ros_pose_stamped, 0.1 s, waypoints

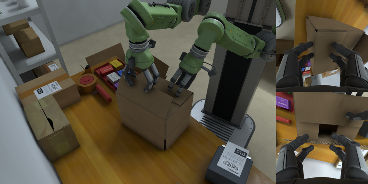R 599 -167 1013, 1 0 -100, -6 100 0, 60, tips 19 -44 148, 18 32 147, -18 30 146, -18 -32 147. L 493 -72 955, 36 -24 -90, 93 6 35, 50, tips 18 34 148, 18 -31 146, -18 -32 147, -18 30 147. Base. Camera 1058 218 1536, -55 -48 -69, -61 79 -7
right_pose: {position: {x: 0.5988, y: -0.1671, z: 1.0132}, orientation: {x: -0.033, y: 0.999, z: -0.001, w: 0.004}}
right_gripper: {position: 0.0598}
right_thumb: {thumb_x: 0.0185, thumb_y: -0.0435, thumb_z: 0.1477}
right_index: {index_x: 0.0184, index_y: 0.0323, index_z: 0.1470}
right_middle: {middle_x: -0.0184, middle_y: 0.0295, middle_z: 0.1462}
right_ring: {ring_x: -0.0184, ring_y: -0.0322, ring_z: 0.1472}
left_pose: {position: {x: 0.4934, y: -0.0721, z: 0.9551}, orientation: {x: 0.685, y: 0.695, z: 0.041, w: 0.216}}
left_gripper: {position: 0.0498}
left_thumb: {thumb_x: 0.0177, thumb_y: 0.0343, thumb_z: 0.1477}
left_index: {index_x: 0.0184, index_y: -0.0315, index_z: 0.1464}
left_middle: {middle_x: -0.0184, middle_y: -0.0320, middle_z: 0.1467}
left_ring: {ring_x: -0.0184, ring_y: 0.0304, ring_z: 0.1466}
base: {forward: 0.0000, left: 0.0000, turn_left: 0.000}

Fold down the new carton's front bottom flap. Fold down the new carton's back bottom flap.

right_pose: {position: {x: 0.5699, y: -0.1682, z: 0.9698}, orientation: {x: -0.038, y: 0.999, z: 0.000, w: -0.002}}
right_gripper: {position: 0.1028}
right_thumb: {thumb_x: 0.0180, thumb_y: -0.0612, thumb_z: 0.1460}
right_index: {index_x: 0.0184, index_y: 0.0579, index_z: 0.1467}
right_middle: {middle_x: -0.0184, middle_y: 0.0789, middle_z: 0.1405}
right_ring: {ring_x: -0.0184, ring_y: -0.0577, ring_z: 0.1468}
left_pose: {position: {x: 0.4942, y: -0.0717, z: 0.9520}, orientation: {x: 0.684, y: 0.697, z: 0.038, w: 0.213}}
left_gripper: {position: 0.0346}
left_thumb: {thumb_x: 0.0190, thumb_y: 0.0298, thumb_z: 0.1465}
left_index: {index_x: 0.0184, index_y: -0.0300, index_z: 0.1468}
left_middle: {middle_x: -0.0184, middle_y: -0.0296, middle_z: 0.1467}
left_ring: {ring_x: -0.0184, ring_y: 0.0310, ring_z: 0.1466}
base: {forward: -0.0001, left: 0.0000, turn_left: 0.001}
